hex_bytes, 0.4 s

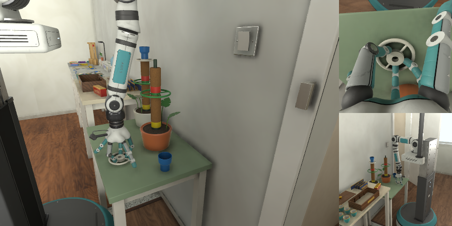R -216 495 752, 0 100 0, 49 0 87, 41, tips 0 -28 147, 109 -35 133, 17 23 147, -17 23 147, -113 -36 129. Camera 510, 0 36 93, 100 -1 0

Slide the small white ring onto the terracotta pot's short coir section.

7F58186AF7FC8057C8D8F8008467D77DE8048237CB7BC7DE82E7BE7DE82E80C82E
